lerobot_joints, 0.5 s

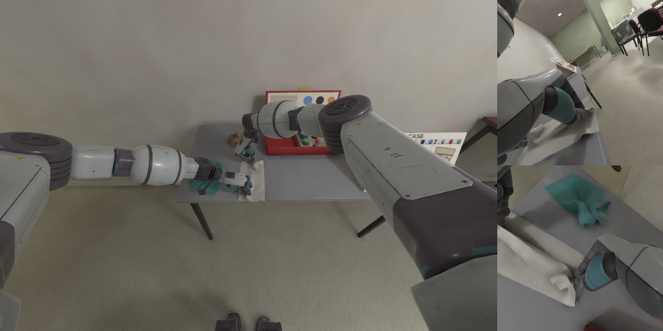R joints 93 8 -119 50 115 -55 -53, 792 -12 38, -1 -43 -90, 4 90 -43, 0, tips 19 49 153, 26 65 155, 9 54 89. L joints 86 40 -118 92 -7 28 64, 572 7 39, 0 -43 -90, 3 90 -43, 0, tips 21 -49 154, 25 -66 155, 9 -56 79. Torso joints 554. Base. Head 0 48. Camera 126 0 733, 67 0 -74, 0 -100 0
{"right_j1.pos": 92.7, "right_j2.pos": 8.2, "right_j3.pos": -119.3, "right_j4.pos": 50.0, "right_j5.pos": 114.6, "right_j6.pos": -54.7, "right_j7.pos": -52.8, "right_grip.pos": 0, "right_thumb_x.pos": 18.7, "right_thumb_y.pos": 49.3, "right_thumb_z.pos": 152.9, "right_index_x.pos": 26.2, "right_index_y.pos": 64.9, "right_index_z.pos": 155.3, "right_middle_x.pos": 8.9, "right_middle_y.pos": 54.4, "right_middle_z.pos": 88.9, "left_j1.pos": 85.9, "left_j2.pos": 39.7, "left_j3.pos": -117.7, "left_j4.pos": 91.7, "left_j5.pos": -6.6, "left_j6.pos": 28.0, "left_j7.pos": 64.3, "left_grip.pos": 0, "left_thumb_x.pos": 21.4, "left_thumb_y.pos": -48.5, "left_thumb_z.pos": 153.9, "left_index_x.pos": 24.7, "left_index_y.pos": -66.0, "left_index_z.pos": 155.5, "left_middle_x.pos": 9.0, "left_middle_y.pos": -55.7, "left_middle_z.pos": 78.7, "t1.pos": 554.3, "forward.pos": 0.0, "left.pos": 0.0, "turn_left.pos": 0.0, "pan.pos": 0.0, "tilt.pos": 47.9}

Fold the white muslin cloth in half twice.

{"right_j1.pos": 92.6, "right_j2.pos": 7.9, "right_j3.pos": -119.2, "right_j4.pos": 49.7, "right_j5.pos": 114.5, "right_j6.pos": -54.8, "right_j7.pos": -52.6, "right_grip.pos": 0, "right_thumb_x.pos": 20.7, "right_thumb_y.pos": 53.5, "right_thumb_z.pos": 151.8, "right_index_x.pos": 26.1, "right_index_y.pos": 63.4, "right_index_z.pos": 155.1, "right_middle_x.pos": 8.8, "right_middle_y.pos": 54.4, "right_middle_z.pos": 86.6, "left_j1.pos": 85.9, "left_j2.pos": 40.0, "left_j3.pos": -117.7, "left_j4.pos": 91.7, "left_j5.pos": -6.6, "left_j6.pos": 28.2, "left_j7.pos": 64.2, "left_grip.pos": 0, "left_thumb_x.pos": 24.5, "left_thumb_y.pos": -76.3, "left_thumb_z.pos": 142.9, "left_index_x.pos": 30.4, "left_index_y.pos": -37.8, "left_index_z.pos": 142.9, "left_middle_x.pos": 9.0, "left_middle_y.pos": -55.7, "left_middle_z.pos": 78.6, "t1.pos": 554.3, "forward.pos": 0.2, "left.pos": 0.0, "turn_left.pos": 0.0, "pan.pos": 0.1, "tilt.pos": 47.9}
